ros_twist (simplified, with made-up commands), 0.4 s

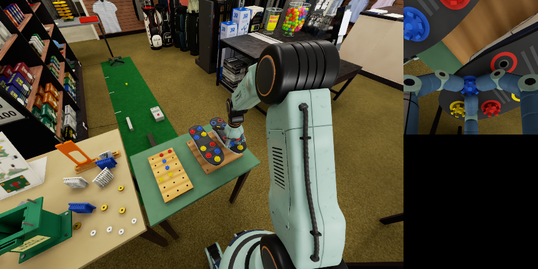R 453 -133 131, -4 -6 -100, 55 -83 3, 18, tips 0 -18 133, 15 7 133, -14 9 133. Base. Camera 45 183 773, 62 -22 -76, -34 -94 0

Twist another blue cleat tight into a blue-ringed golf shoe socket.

twist: {linear: {x: 0.000, y: -0.002, z: 0.000}, angular: {x: -0.03, y: -0.06, z: -1.05}}
gripper: {position: 0.003}
thumb: {thumb_x: 0.000, thumb_y: 0.000, thumb_z: 0.000}
index: {index_x: -0.002, index_y: 0.005, index_z: 0.002}
middle: {middle_x: -0.005, middle_y: -0.005, middle_z: 0.001}
cmd_vel: {linear: {x: 0.000, y: 0.000}, angular: {z: 0.000}}
